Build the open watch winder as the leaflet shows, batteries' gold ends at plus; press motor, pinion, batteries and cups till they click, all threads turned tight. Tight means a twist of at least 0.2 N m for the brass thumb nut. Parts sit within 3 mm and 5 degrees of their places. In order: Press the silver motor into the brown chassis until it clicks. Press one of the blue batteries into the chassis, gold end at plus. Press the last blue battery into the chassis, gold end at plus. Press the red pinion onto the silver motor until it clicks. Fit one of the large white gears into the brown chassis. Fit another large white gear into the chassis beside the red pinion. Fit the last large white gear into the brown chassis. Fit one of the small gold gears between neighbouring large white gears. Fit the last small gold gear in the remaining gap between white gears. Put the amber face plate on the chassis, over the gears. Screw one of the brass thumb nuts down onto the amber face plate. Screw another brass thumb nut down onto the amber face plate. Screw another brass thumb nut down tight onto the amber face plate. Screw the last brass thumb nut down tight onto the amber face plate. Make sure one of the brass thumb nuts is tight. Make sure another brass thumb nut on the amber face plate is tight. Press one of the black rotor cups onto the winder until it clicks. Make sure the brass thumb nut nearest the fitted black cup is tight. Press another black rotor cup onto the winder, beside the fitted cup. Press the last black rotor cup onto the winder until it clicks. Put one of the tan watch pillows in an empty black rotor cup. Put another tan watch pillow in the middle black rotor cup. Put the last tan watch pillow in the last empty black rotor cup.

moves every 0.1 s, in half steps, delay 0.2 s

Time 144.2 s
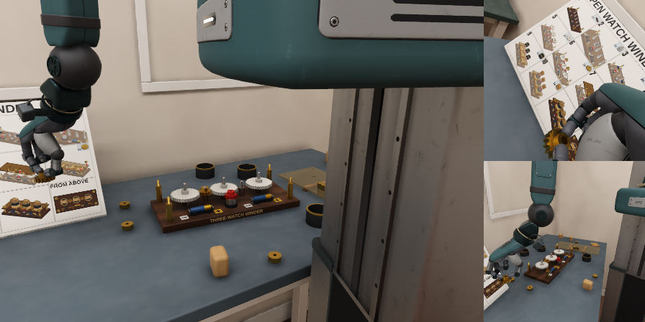C518 R407558408500600500416500554005t517532606i518560608m507545563e447418387

Rt500503498 B516499435
B518498431
B519498426
R502500502 B520498424
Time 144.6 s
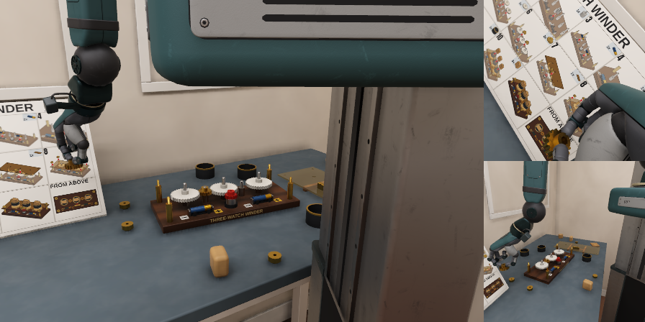C518 R414558430500600500428500570005t517532606i518560608m507545563e449418402

B520498422
B520498422
B519498424
B518498427
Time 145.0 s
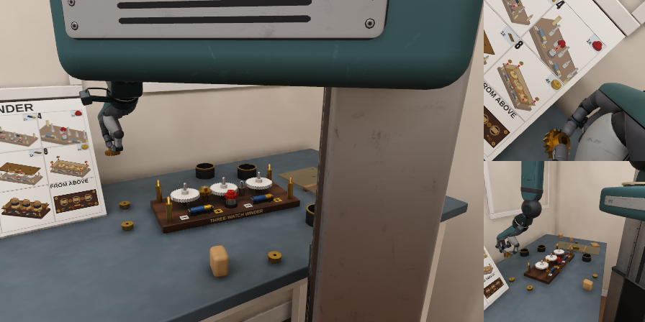C518 R428558453500600500447500585005t517532606i518560608m507545563e455418418

B517498432
B515498439
B513498446
R500498500 B511499455
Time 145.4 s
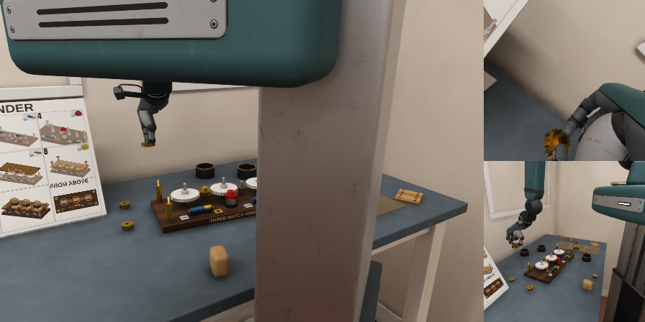C518 R444558471500600500465500594005t517532606i518560608m507545563e463418430

B509499464
R499500498 B506499474
R499500498 B503499483
hold
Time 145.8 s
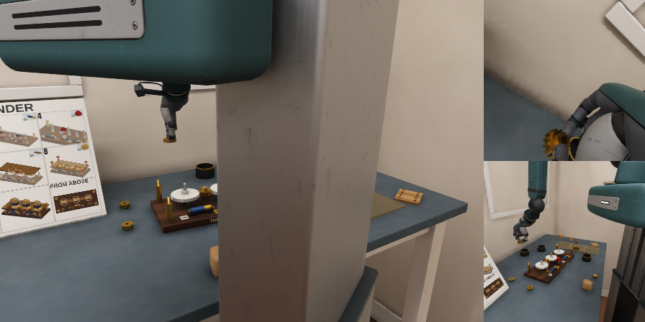C518 R453558479500600500476500597005t517532606i518560608m507545563e468418436

hold
hold
hold
hold
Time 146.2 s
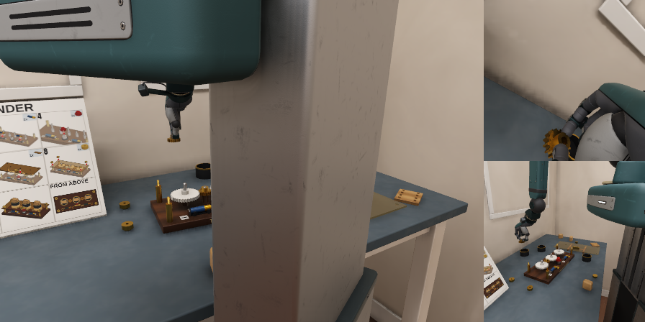C518 R455558479500600500477500597005t517532606i518560608m507545563e469418437

hold
hold
hold
B500500500 E495500
E475500
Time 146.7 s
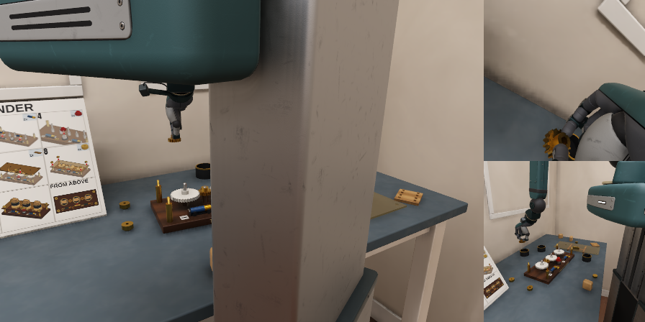C518 R455558479500600500477500597005t517532606i518560608m507545563e469418437

E444500
E410500
E384500
E369500
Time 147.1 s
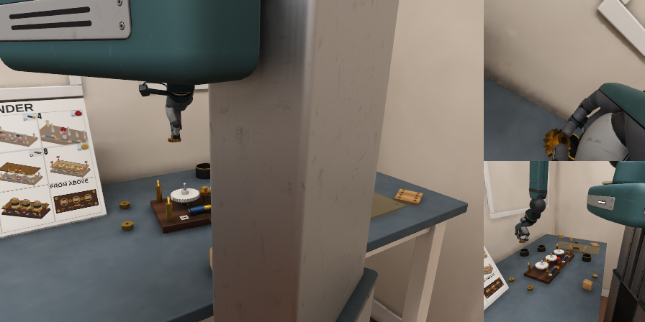C518 R455558479500600500477500597005t517532606i518560608m507545563e469418437

E370500
E387500
E418500
hold
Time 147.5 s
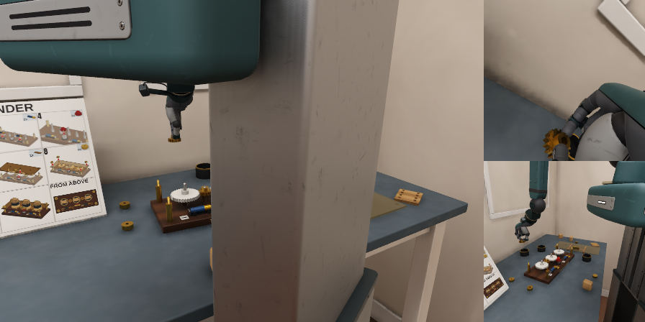C518 R455558479500600500477500597005t517532606i518560608m507545563e469418437

hold
hold
hold
hold
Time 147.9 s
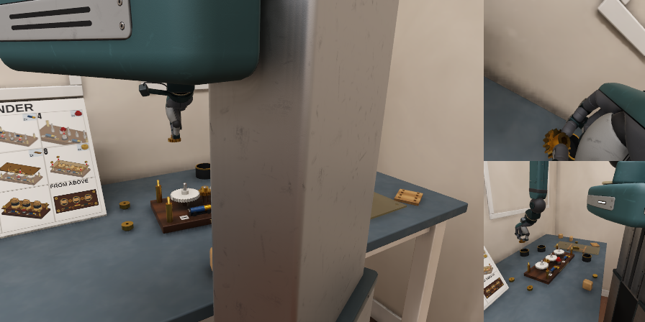C518 R455558479500600500477500597005t517532606i518560608m507545563e469418437

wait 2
R522506497500506500500
R547514491500510500500
R571522483500516500500
R587528478500520500500
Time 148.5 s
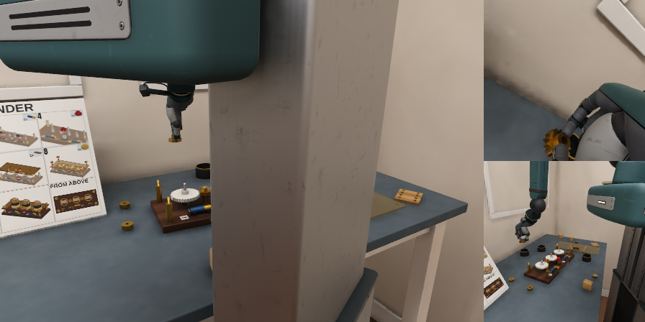C518 R458559479500600500480500598005t517532606i518560608m507545563e472419438

R594530472500522500500
R596532467500524500500
R596532461500524500500t501503498
R595532457500524500500
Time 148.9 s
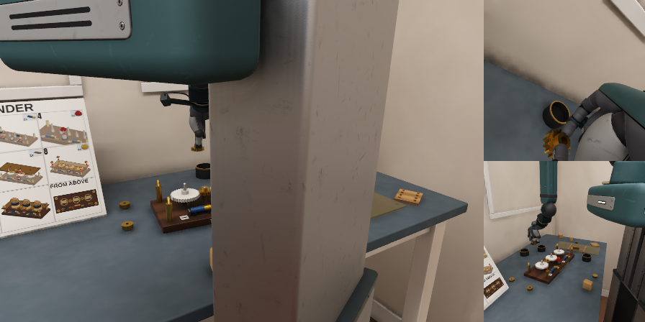C518 R476565474500600500494500600005t517532606i518560608m507545563e483425442

R589532454500524500500
R577530455500522500500
R554532466500516498500
R533532480500508498500
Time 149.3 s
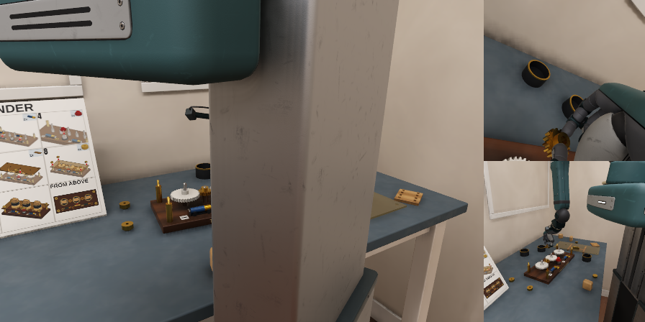C518 R495572464499600500513500599005t518532606i518560608m507545563e497432444

R517520491500504498500
R506506498
hold
hold
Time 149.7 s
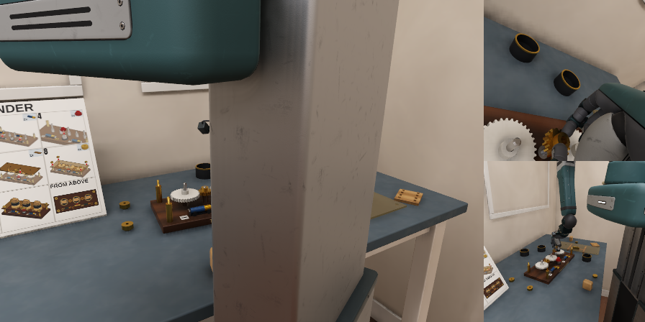C518 R501577461500600500519500598005t518532606i518560608m507545563e501437444

R500502500502498498500
R500506500504494496500
R500510500506494494500
R500510500
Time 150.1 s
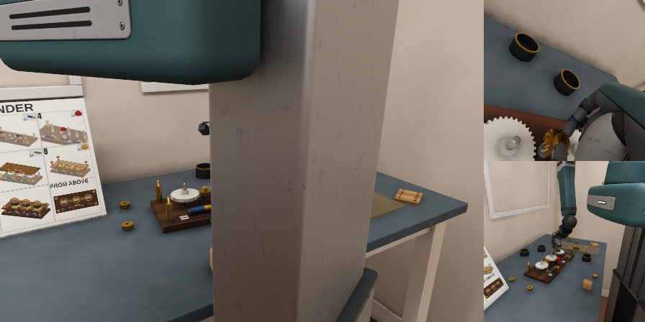C518 R501578461502600502517498599005t518532606i518560608m507545563e501438445

R500512498
R500512498
R500510500
R500510500
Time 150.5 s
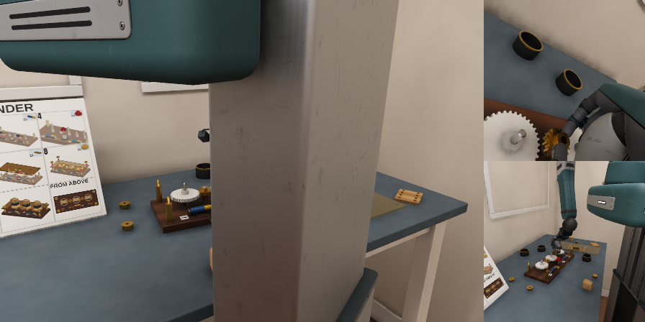C518 R501580461503600503515496599005t518532606i518560608m507545563e502442445

R500510500
R500510500
R500510500
R500510500t499503498
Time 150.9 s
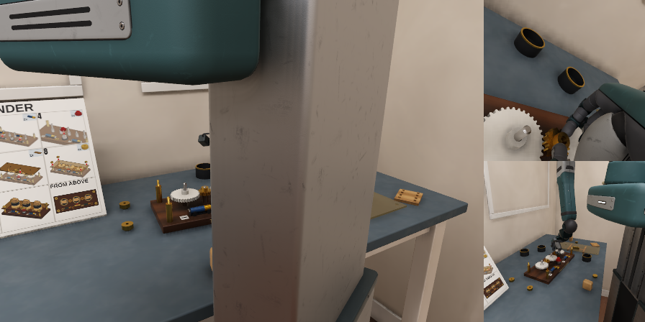C518 R501583461503600503515496599005t518532606i518560608m507545563e502444446

R500508500
hold
hold
Rt500501499i501496498
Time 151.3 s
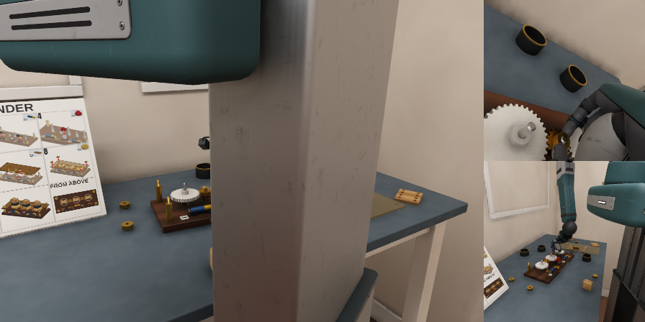C518 R501584461503600503515496599005t518532606i518560608m507545563e502446446

Rt499500500i500499500
Rt500498500i500502500
Rt500495501i500504500
Rt499494500i499506500m500499503
Ri499506500m500499507
Rt499498500i499503500m500498507
Rt500501500i500501500m500499507
Rt500501500m500500505
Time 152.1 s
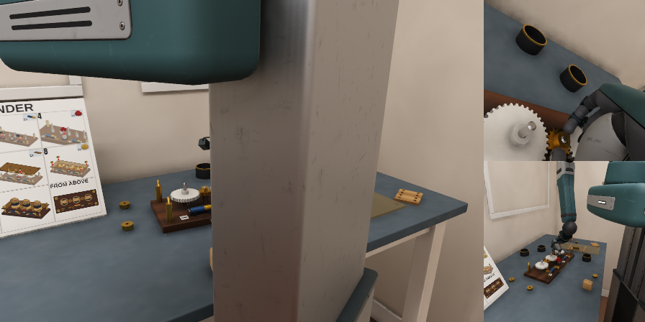C518 R501584461503600503515496599014t517526606i517566608m507544567e502446446

hold
hold
R498482500
R498464500m500500501
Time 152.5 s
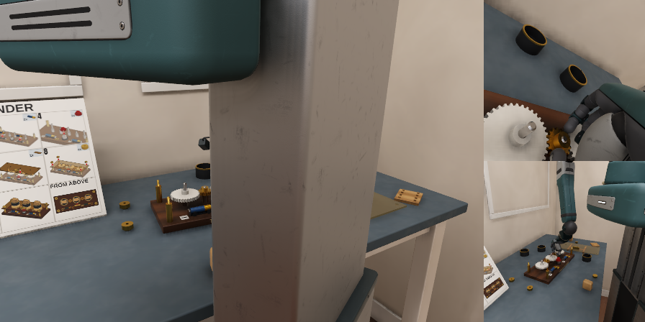C518 R501584461503600503515496599013t517527606i517567608m507543573e502446446

R500454500
R500456498
R500472498
R500490500
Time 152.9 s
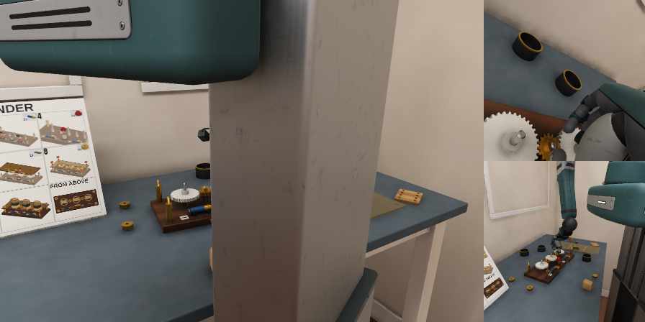C518 R501577461503600503515496599013t517527606i517567608m507544574e501437444

hold
hold
hold
Rt500498504i499504506
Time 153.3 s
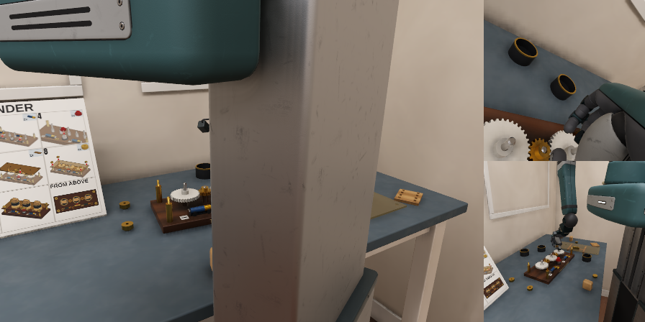C518 R501574461503600503515496599013t517527606i517567608m507544574e501435444

Rt501488514i498516515
Rt500473517i498530516
Rt498466512i499533509
Rt498472504
Rt498485499
hold
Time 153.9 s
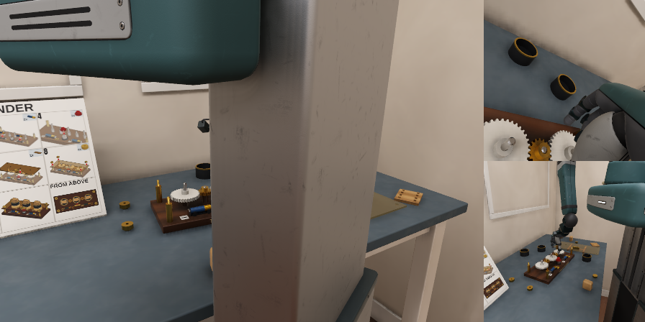C518 R501574461503600503515496599060t517498624i515601625m507544574e501435444

hold
R502480500498496498500t500506501i500496501
R504462502496492494500t500516501i500487501
R508464503491486491500t500516501i500488501
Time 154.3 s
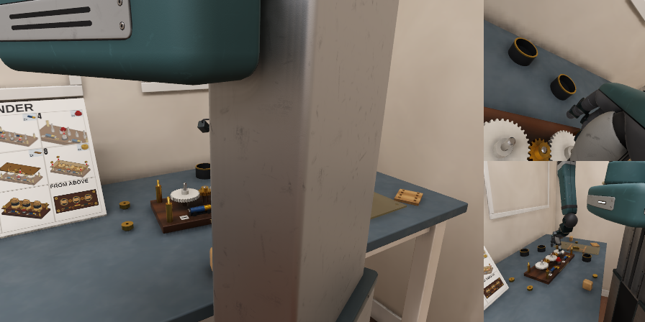C518 R501574460503600503515497599070t515489623i515604624m507544574e501434443

R512480505485478485500t500513500i500492499
R515488509481474483500t500512500i500492499
R515490509481474483500t500507500i500490500
R517488507481472485500t500506500i500495500
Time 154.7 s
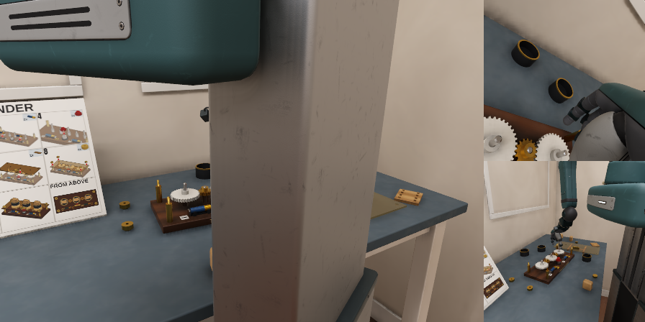C518 R503568461512599496502504600046t515506624i515590626m507544574e501425440

R516488505481472485500i500495500
R516488505481472487500t500502500i500498500
R516488505481470487500t500506500i500493500m500500497
R517488507481470487500t500501500i500498500m499500500
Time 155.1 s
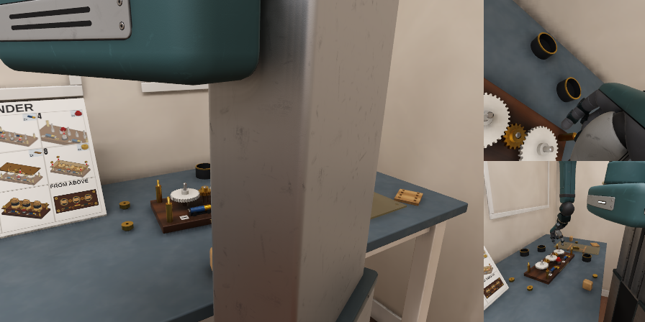C518 R507565462525596486483519597034t515513624i515582625m507544574e502420438

R516490505481470489500t500505500i500494500m500500499
R518488505481470491500t500498500i500502500m500500502
R518488503481470491500m500500501
R518488503483470493500
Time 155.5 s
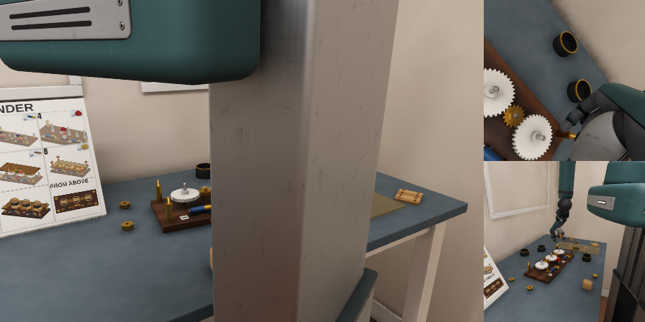C518 R511562463537591480464534587028t515517624i515577626m506544573e502417436

R518490503483468493500
R518490503482468493500
R520488503482468495500
R520488503484468497500
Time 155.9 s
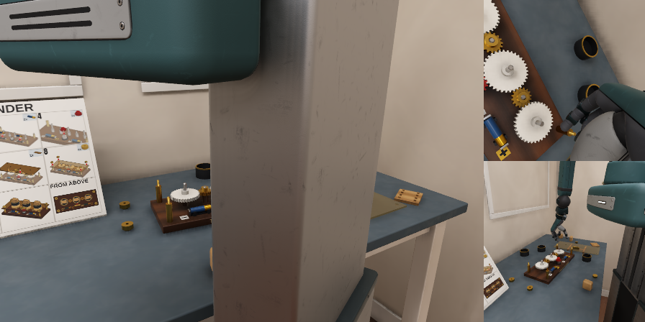C518 R516560464547585479447547571032t515514624i515579626m506543574e503415435

R520488501484468497500
R522492501484468499500
R524496502482468499500
R526504506482468501500
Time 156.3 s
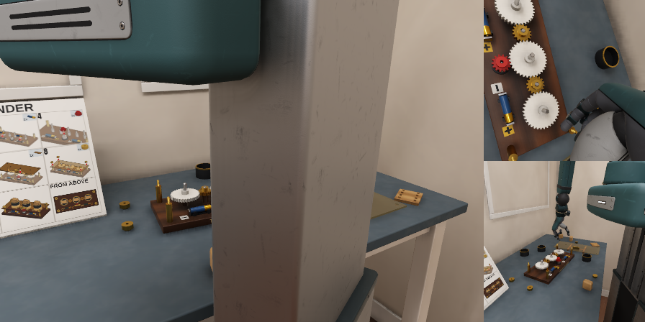C518 R520557464555581481434556550032t515514624i515580626m506543574e505415434

R529512508484468503500
R531518510484468503500
R533520510484468505500
R535522510484468507500
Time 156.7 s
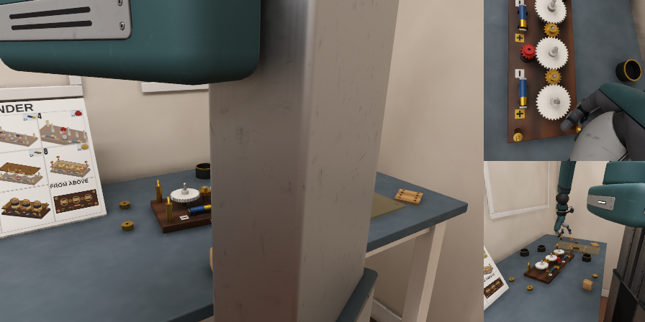C518 R526559466558580484424560525032t515514624i515580626m506543574e509420436

R537522510485468509500
R537522508485468509500
R537522508487468511500
R537522508487468513500
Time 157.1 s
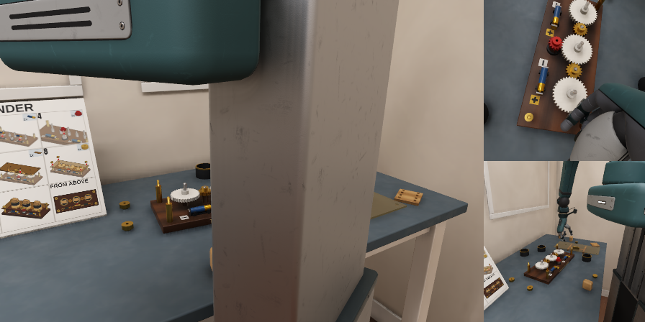C518 R534563468557581488418557498032t515514624i515580626m506543574e514428438

R539522507487468513500
R539522507487470515500
R538522505489470517500
R538522505489472517500
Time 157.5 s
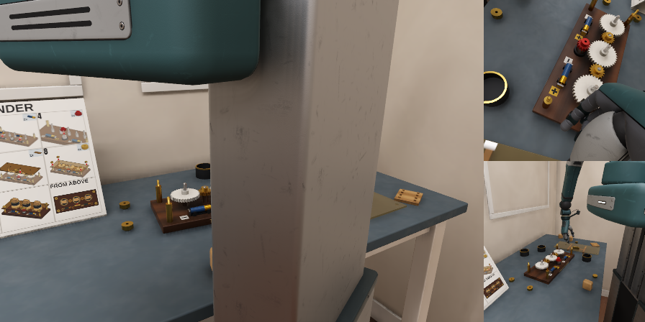C518 R542568470551586493416547473032t515514624i515580626m506543574e520439439

R534520506491476517500
R524526504495482512500
R512528503499488508500
R504518502
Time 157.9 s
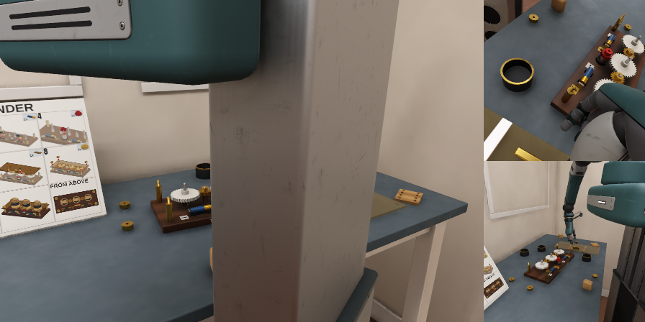C518 R550573471541591495419534453032t515514624i515580626m506543574e525450439

R500506500500500500500
hold
hold
R504516494500502500500
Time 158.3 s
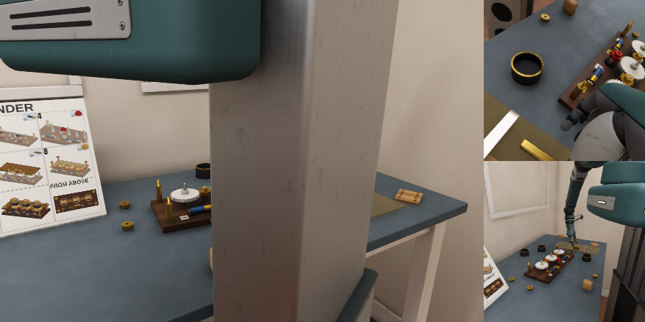C518 R551577471539592496420532450032t515514624i515580626m506543574e525453439

R509532485500504500500
R509540485500504500500
R505542492
R502536498
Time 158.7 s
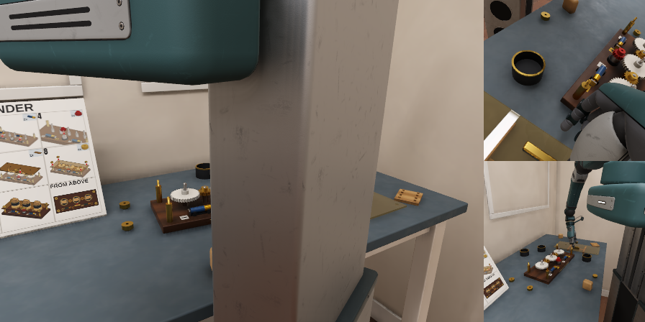C518 R552581469539592495419532451032t515514624i515580626m506543574e527458438

R500528500
R500516500
hold
hold
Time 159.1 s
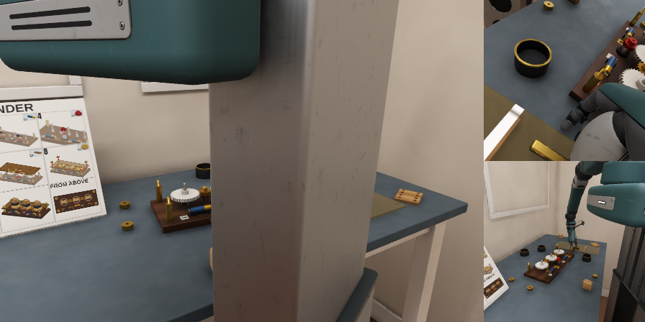C518 R553588468539592495418532452032t515514624i515580626m506543574e527464438

hold
Rt500505500i500495500
hold
Rt500505500i500495500
Rt500504500i500494500
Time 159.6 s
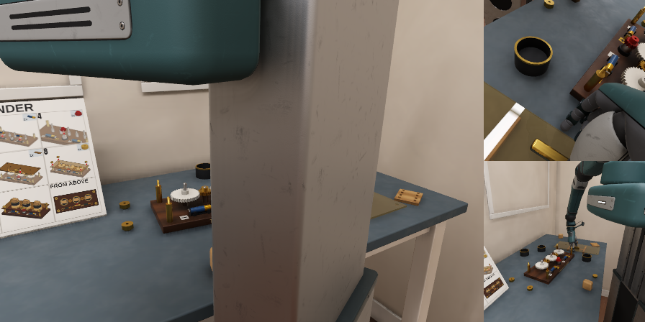C518 R553589468539592495418532452029t515516624i515577626m506543574e527464438

Rt500504500
Rt500504500i500499500
Ri500495499
Rt500510498i501487497m500500497
Rt501517496i502480495
Rt502519495i503480495m500500497
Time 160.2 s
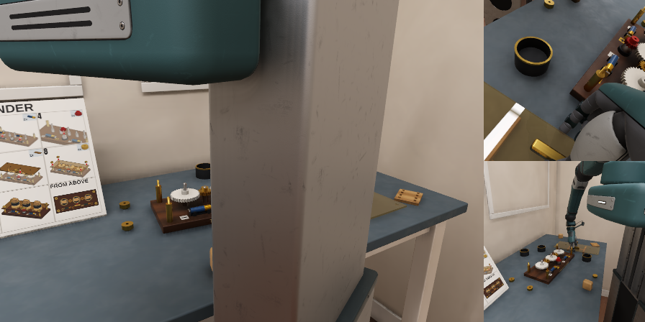C518 R553589468539592495418532452022t515521625i515573625m506543574e527464438

Rt502520495i503479495m500500497
Rm500500497
Rm500500497
Rm500500497
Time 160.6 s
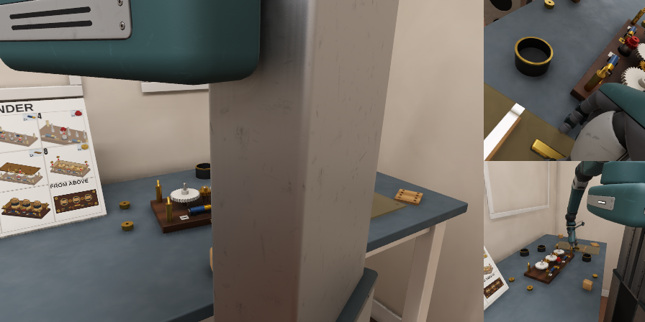C518 R553589468539592495418532452021t515522624i516572625m506544569e527464438

hold
Rm500500497
hold
R496498502m500500497
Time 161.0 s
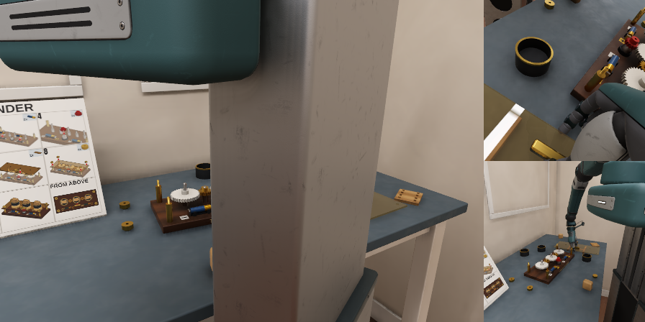C518 R553589468539592495418532452020t515522624i516571625m506544566e527464438

hold
hold
Rm500501499
hold
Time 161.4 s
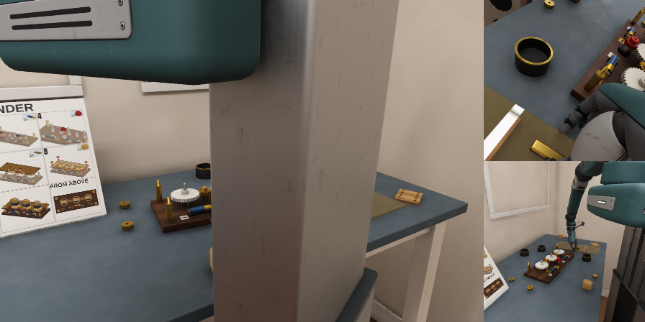C518 R553589468539592495418531452021t515522624i516571625m506544563e527464438

R496496502
R496486502
R496474502
R498464500
R498458500
R498458500
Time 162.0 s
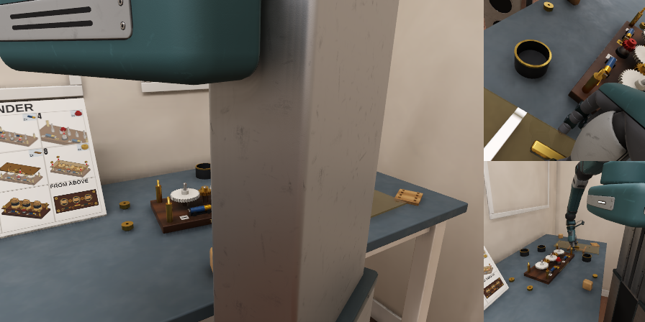C518 R553585468539592495418532452021t514522624i516571625m506545563e527459438

R496464500
R496478500t504519495
hold
hold
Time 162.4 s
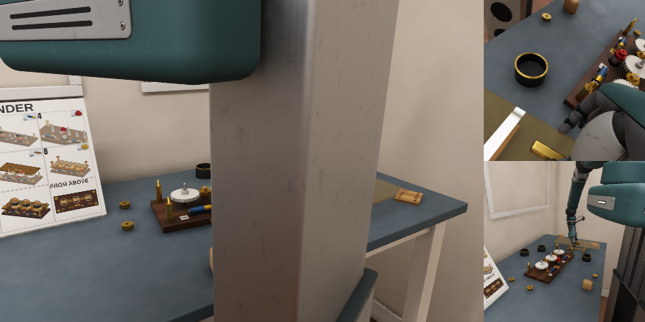C518 R553577468539592495418532452021t514522624i516571625m506545563e527452438

hold
R492476503
R482458505500498498500
R457456511500490500500
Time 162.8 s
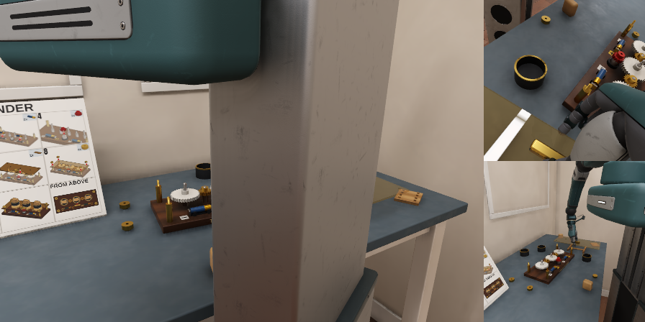C518 R553577468539592495418531452021t516522624i516571625m506545563e527451438

R429466513500480500500
R411472514500476500500
R403476513498474502500
R402476507498474502500
